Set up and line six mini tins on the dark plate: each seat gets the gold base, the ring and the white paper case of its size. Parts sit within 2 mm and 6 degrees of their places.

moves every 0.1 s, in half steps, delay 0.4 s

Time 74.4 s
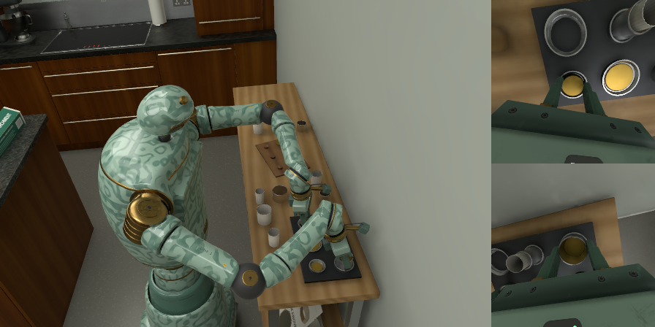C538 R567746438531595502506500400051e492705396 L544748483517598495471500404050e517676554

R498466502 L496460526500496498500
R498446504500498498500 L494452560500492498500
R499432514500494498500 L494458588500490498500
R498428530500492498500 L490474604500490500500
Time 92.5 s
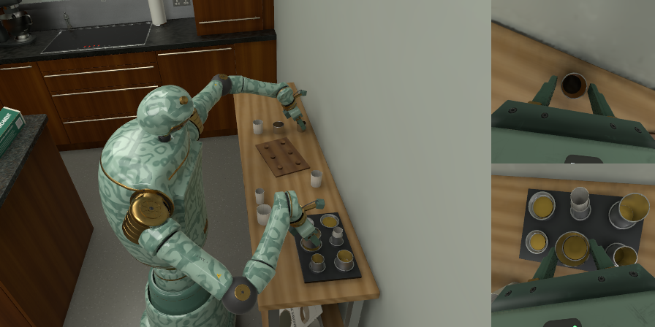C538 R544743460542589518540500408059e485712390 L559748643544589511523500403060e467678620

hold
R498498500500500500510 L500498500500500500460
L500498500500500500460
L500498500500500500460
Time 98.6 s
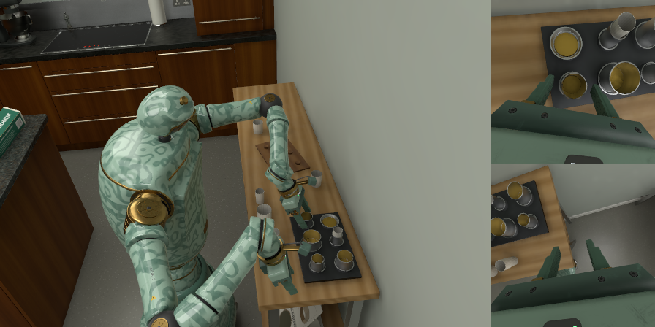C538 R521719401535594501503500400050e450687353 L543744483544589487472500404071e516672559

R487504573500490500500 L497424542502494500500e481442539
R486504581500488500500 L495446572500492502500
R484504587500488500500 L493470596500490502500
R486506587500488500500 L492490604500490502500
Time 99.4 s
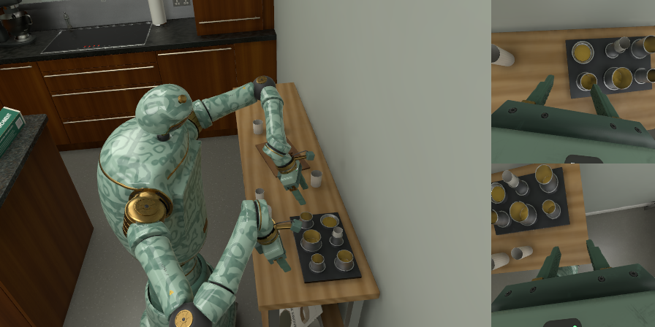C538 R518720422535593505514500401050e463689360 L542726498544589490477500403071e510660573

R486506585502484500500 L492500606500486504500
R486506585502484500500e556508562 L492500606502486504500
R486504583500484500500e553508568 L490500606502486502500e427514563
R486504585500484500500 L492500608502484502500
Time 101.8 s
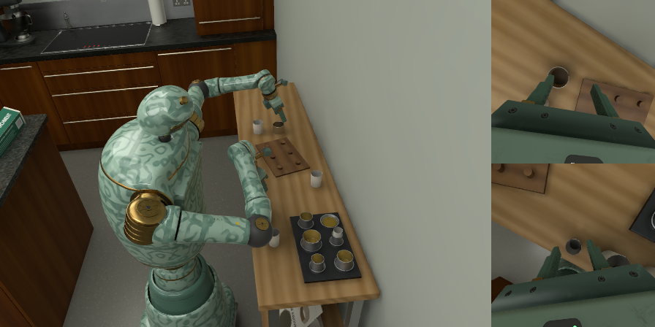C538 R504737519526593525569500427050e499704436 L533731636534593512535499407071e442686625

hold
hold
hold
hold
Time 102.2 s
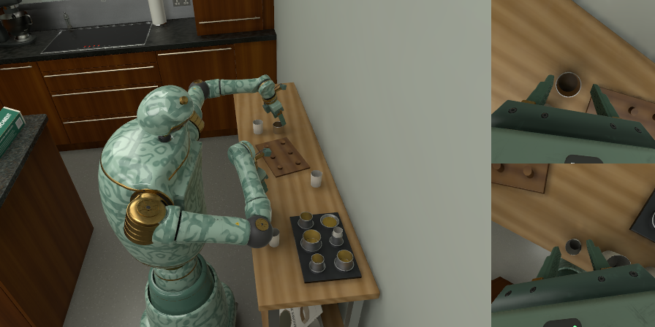C538 R504737519526593525569500427050e499704436 L532739641533593514539499408071e442686625

hold
L500498498
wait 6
R498510502500500500497 L494514504
R498522502 L487528507
R498526502500500500497 L489534507
R498526500 L494534504
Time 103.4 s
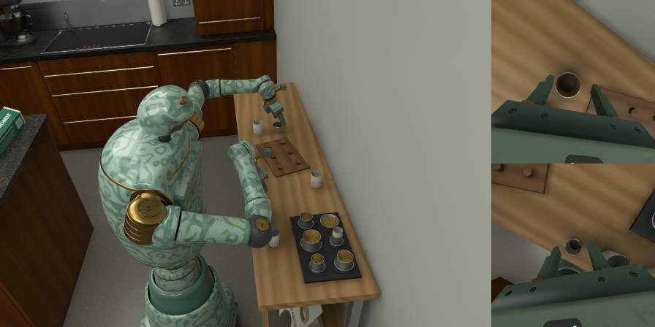C538 R504737519526593525569500427050e499704436 L533739641533593514539500408071e442686625

R500520500500500500497 L498524500
R500512500 L498516500
hold
hold
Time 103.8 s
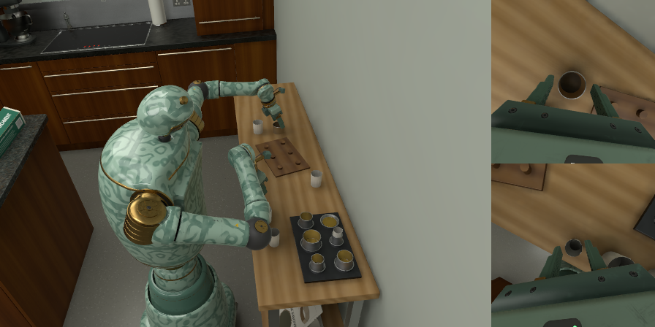C538 R503741519526593525569500427044e498707436 L531744642533593514539500408071e441686625

hold
R500500500500500500497 L500498498500500500460
L500500498500500500460
R498498500500500500497 L498500500500500500460
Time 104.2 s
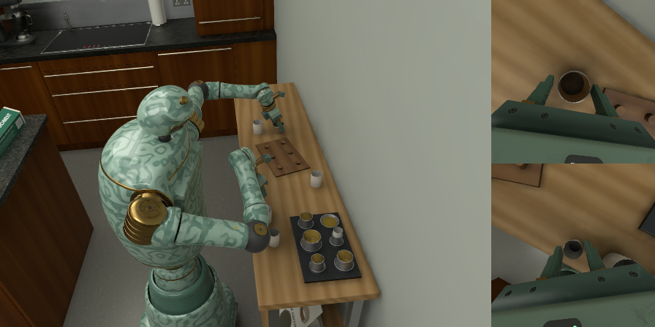C538 R503744519526593525569500427041e497709435 L531749643533593514539500408071e441687625

L498500500500500500490
R500498500500500498497 L500500500500500500490
R500500500 L500500500500500500490
R500500500500500500497
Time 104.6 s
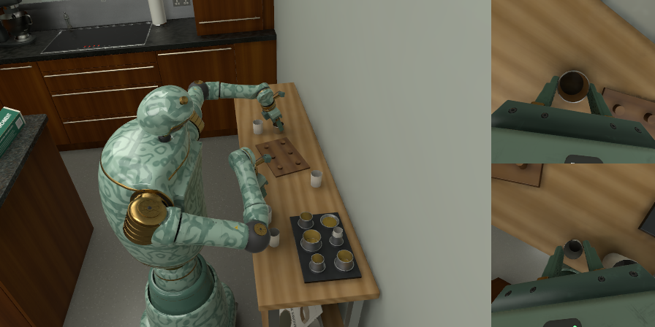C538 R503744519526593525569500427038e497709435 L531748642533593514539500408054e441686625

hold
R498494498 L500490500
R498486498 L500472500
R500470498e506484502 L501448490
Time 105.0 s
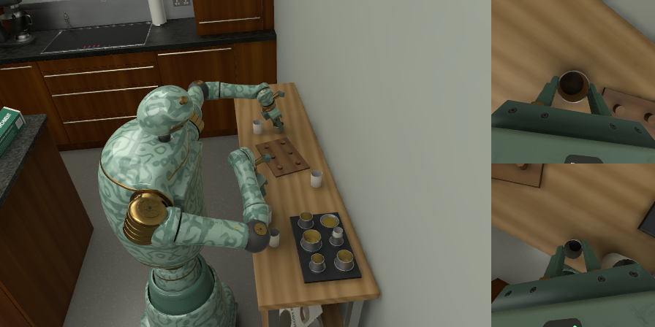C538 R503744519526593525569500427033e497709436 L531748643533593514539500408054e441686625

R502452494500504500500e512468503 L504424476502502502500
R507440480500506500500e517454491 L510420451500506502500
R515440465500508500500e518452475 L516438423500508500500
R524448450500510500500e515458459 L519460403500508500500
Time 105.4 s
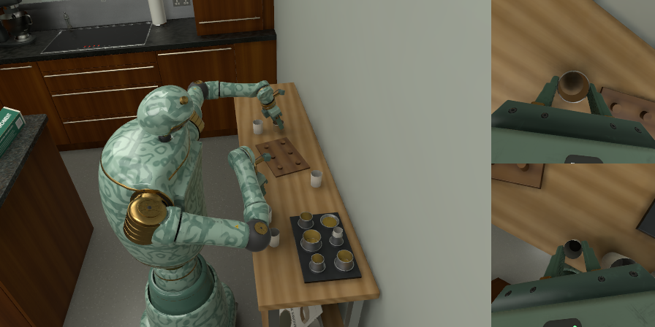C538 R503742519526593525569500427033e497708435 L531744642533593514539499408054e441686625

R529462438500510500500 L522480393500508500500
R533476432498510500500 L522492391500508500500
R533486430498512500500 L520496391498510500500
R533494428500512502500 L520498391498510500500
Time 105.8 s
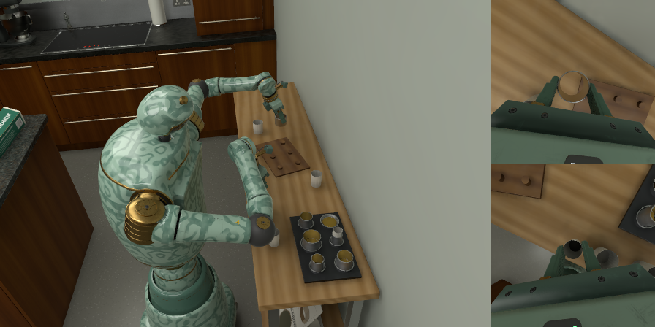C538 R506729514528593524565500424033e500700433 L533730630534593513536500407054e442685625

R533496428500512500500e489506435 L520500391498512500500
R534500426500512500500e484510439 L520500391500512502500
R533500428498514500500 L520498391500512500500
R535500428498514500500 L520498391498512500500
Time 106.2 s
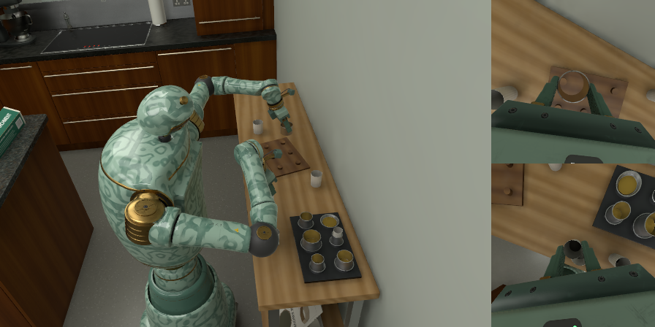C538 R513724499529593521558500419033e502694420 L538728606535593511530500404054e450681625

R535498428500514500500 L520498393498512500500e576468470
R533500428500514500500 L520500391500512500500
R531500428500514500500 L520498391500512500500
R533498428500514500500 L520500393498512500500
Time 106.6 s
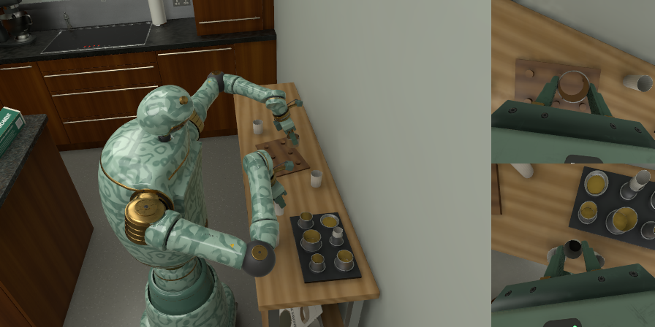C538 R521724483531593518550500413033e498695406 L543728582535593508521501402054e464675621

R533498428498514500500 L522498395498512500500
R535500428498512500500e475508460 L522498393500512498500e571482435
R535500428500512500500e473512464 L520498391500512498500e567482429
R533500428500512498500 L522498393498512500500e564490423
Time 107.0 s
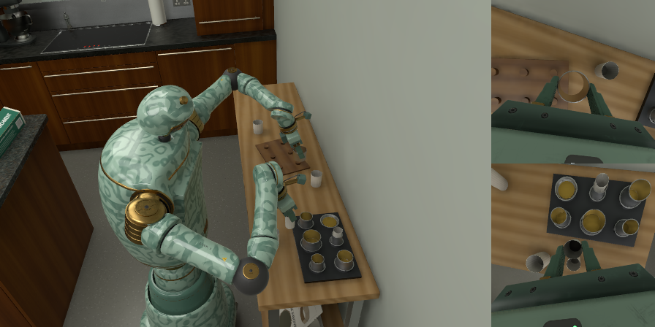C538 R528724466533593515540501409033e493696393 L547728558535593505512501401054e481668613

R531498432498510498500 L522498393498510500500
R526498442498510500500 L520498393498510498500
R521498453500510500500 L520498393500510498500
R514498467500508500500 L522498395500510500500
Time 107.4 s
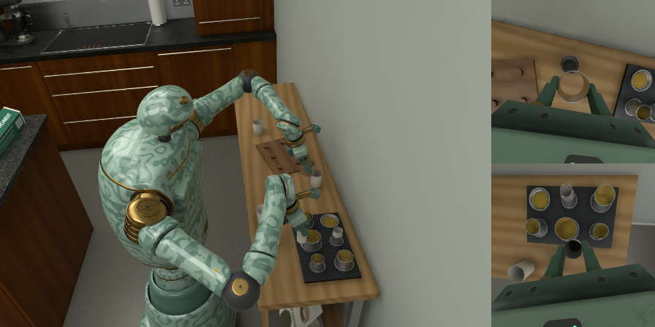C538 R536724450534593512532501405033e488697384 L552728534536593502503501400054e497664598

R510498479 L522498393498510500500
R505498488500502498500 L521498399498508498500
L519498411498506498500
L513496431498506498500
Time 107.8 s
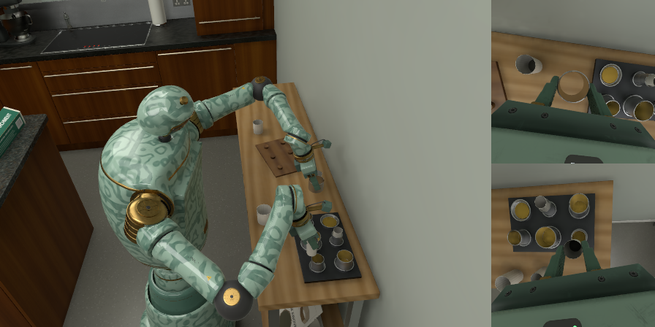C538 R541724438534593509525500403033e483698378 L557728510535594499496501400054e509664579

L509496455500506498500
R500500502 L508498479
L502498494
hold
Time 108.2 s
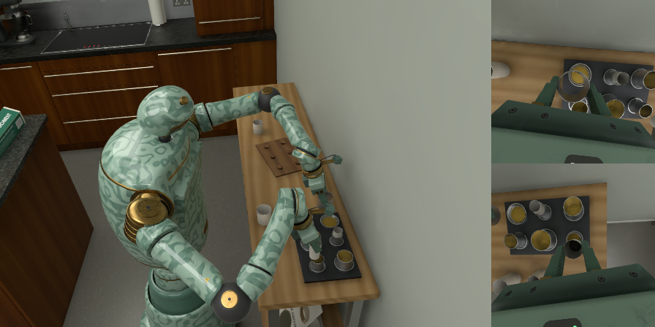C538 R542724436535593509523500403033e482698377 L561728489535594497491500400054e515665559

hold
hold
hold
hold
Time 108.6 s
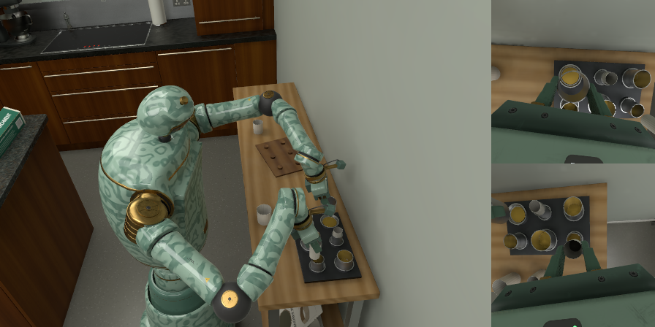C538 R543724436535593508523500403033e482698377 L562728484536593496488500401054e516666553

L500500502
R498498500
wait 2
R508504503 L504512502
R514512505 L512528503
R514520507 L514544501
R512524505 L510550499
R506530502 L504548500
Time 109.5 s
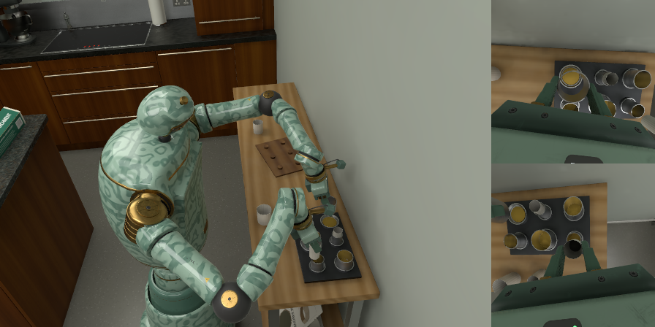C538 R542724436535593509523500403033e482698377 L562728485536593496489500401054e516666553

R500536500 L500540500
R498540500 L500528500
R498540500 L498516500
R500530500 L498506500
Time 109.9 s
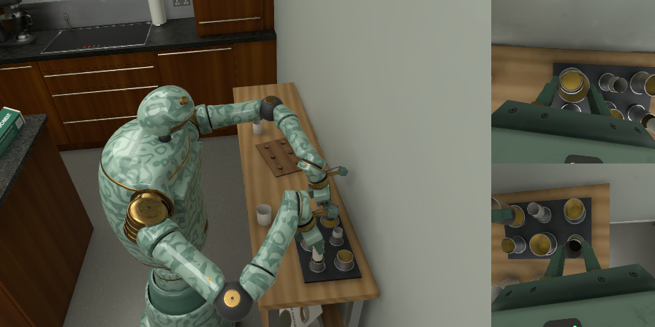C538 R545729437535593508523500403033e483701379 L565737485535593496489501401054e517672552

R500518502
R498508502
hold
hold
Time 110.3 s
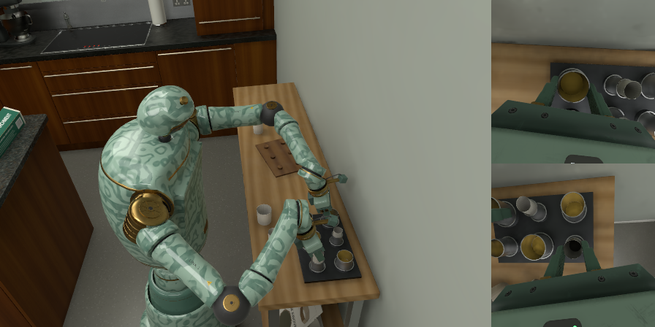C538 R546737437535593508523500403033e481706380 L565744485536593496489500401054e517676551

R500500500500500500538 L498500502500500500510
hold
hold
R498498500
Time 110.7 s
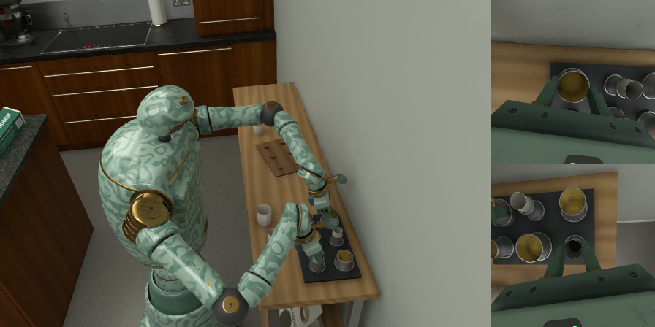C538 R546740437535593508523500403033e480707380 L565744485536593496489500401054e517676551

R498492500 L500490500
R498482500 L500474500
R493468510 L498448502
R480456525500498500500 L497420508500498500500
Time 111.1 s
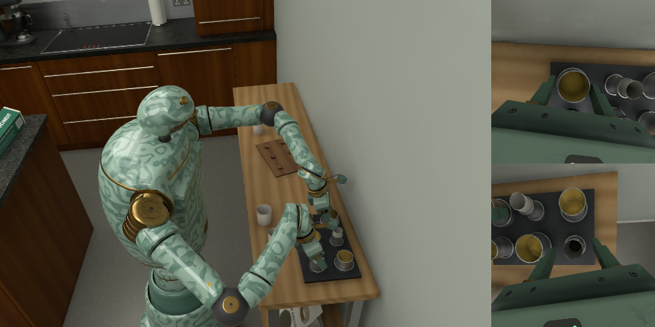C538 R546740437535593508523500403071e480708380 L565745485536593496488500401064e517676552

R467458544 L492406521500496500500
R455470561500496502500 L487406541500496500500
R449484570500494502500e526490530 L481422563500496500500
R448492574500494500500 L476444582500494502500
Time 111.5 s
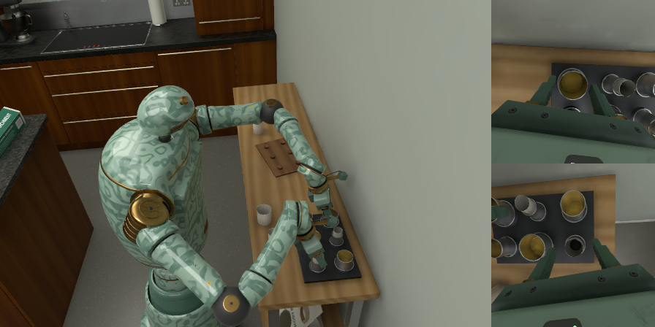C538 R545736438535593509523500403071e481705380 L565739485536593496489500401064e517672552

R448496574500494500500 L471466594500494502500
R449498572500494502500e518492521 L467484600500494502500e463482590
R447500572500494502500e527490546 L466494604502494502500
R447500572500492500500 L466498604502494500500
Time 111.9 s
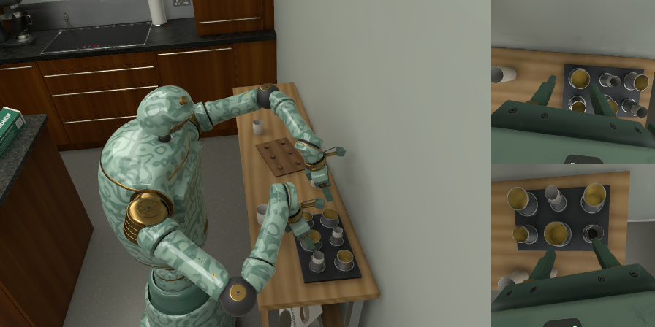C538 R536730450535593510526500404071e486701384 L562719494536593497491500400064e514661562

R449502572500492500500 L466502604500494500500
R449500572500494502500 L468500602500492502500
R447504572500494502500 L468500604502492502500
R449510568500494500500 L466502604502492502500
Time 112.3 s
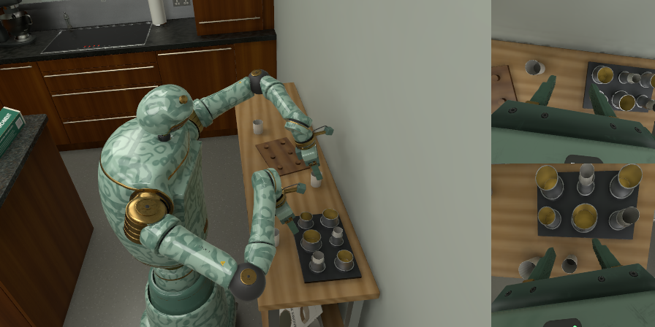C538 R525729466534593511531500405071e492699393 L556714515536593498496500400064e506657582

R458518559500494500500e512510559 L466502604500492502500
R467524546502494500500 L468500604500494500500
R478524528502496500500 L468500602502494500500
R489520513 L466502602502494502500
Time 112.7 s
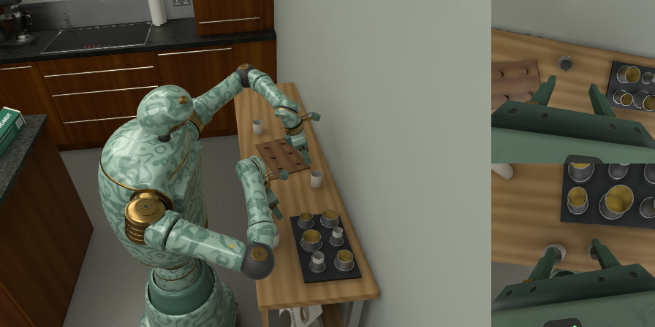C538 R514730483533593512535500406071e498696406 L549714538536593500501500400064e493659600

R498514504500498500500 L466500604502492502500
L468500604502492500500
L468502604502494500500
L468502602502496500500
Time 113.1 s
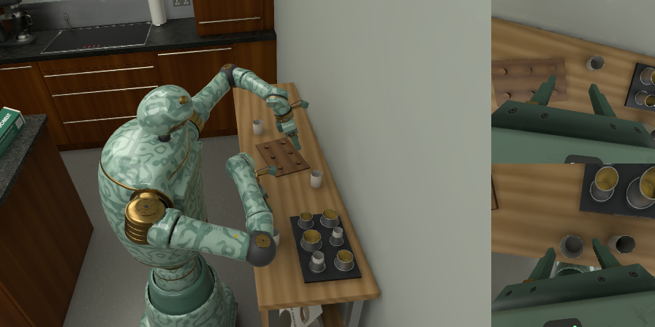C538 R507735493533593514539500408071e500699416 L542714560536593501506499400064e476665615

L471502596500496500500
L474504586500494500500e446540504
L479506565e464534501
L489510537502496502500e482518501
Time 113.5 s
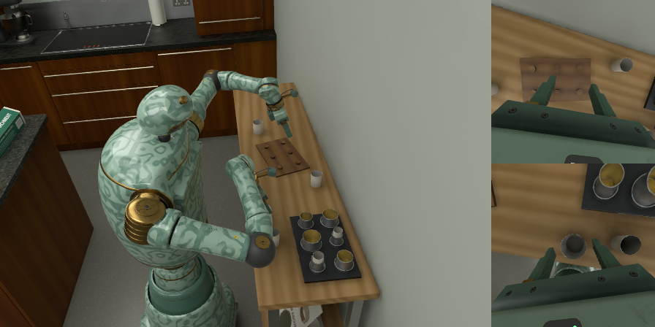C538 R507737494533593514540500408071e499700416 L535715583536593503511500401064e458675623

L495510518e490506501
L497504508
hold
hold
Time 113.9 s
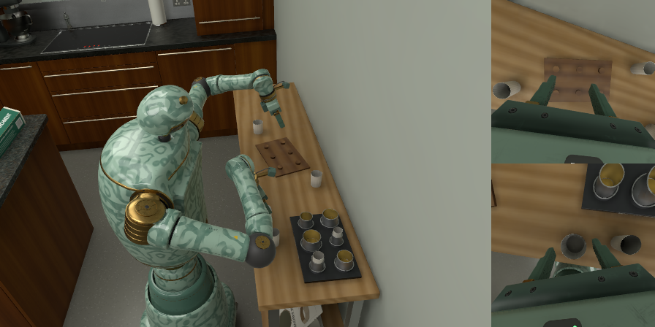C538 R507737494533593514540500408071e499700416 L530715601536593504514499401064e445684625

hold
hold
hold
L498500498
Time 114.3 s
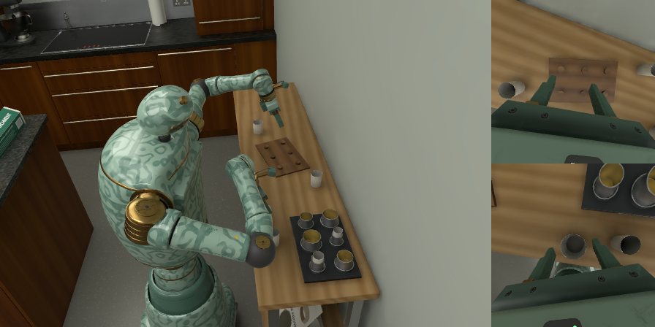C538 R507737494533593514540500408071e499700416 L529717604535594505515500401064e444684625

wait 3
R498512502500500500497
R500522502
R500526502500500500497
R500528500
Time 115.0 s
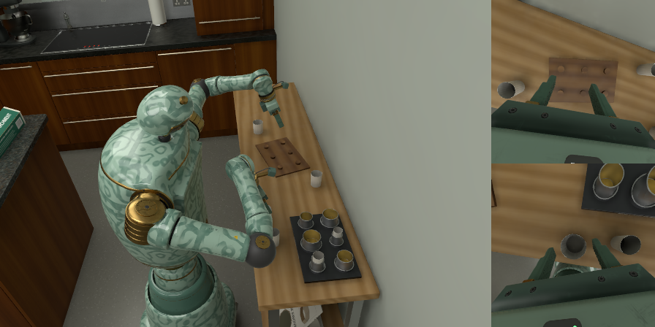C538 R507737494533593514540500408071e500700416 L529717603535594505515500401064e444684625

R498520500500500500497
R498512500
hold
hold
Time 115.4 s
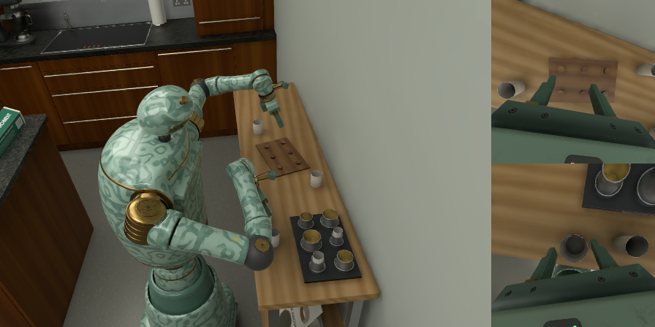C538 R507742494533593514540500408065e498704416 L529717603535594505515500401064e444684625

hold
R500500500500500500497
hold
R498498500500500500497
